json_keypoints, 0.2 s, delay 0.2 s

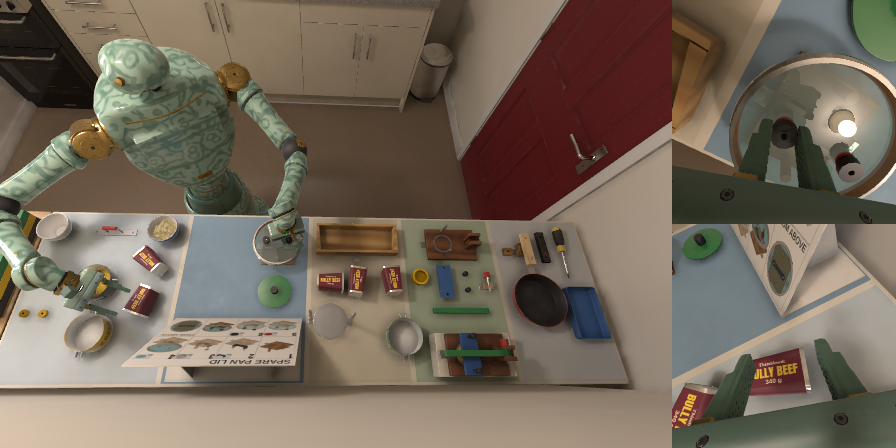R 519 -401 141, 54 45 -71, 65 -76 1, 60. L 592 133 78, -1 0 -100, -25 -97 0, 23. Base. Camera 1009 -11 1139, -32 27 -91, 56 83 5
{"right": {"points": [454.1, -455.4, 226.4, 492.9, -370.9, 140.8, 544.6, -431.6, 141.4]}, "left": {"points": [593.0, 133.5, 197.7, 587.0, 112.1, 77.8, 597.7, 154.2, 77.7]}, "base": [0.0, 0.0, 0.000]}

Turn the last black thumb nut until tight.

{"right": {"points": [454.4, -455.3, 226.2, 493.2, -370.8, 140.6, 544.9, -431.5, 141.2]}, "left": {"points": [593.5, 133.2, 197.2, 575.1, 125.6, 77.3, 610.6, 140.9, 77.1]}, "base": [0.1, 0.0, 0.000]}
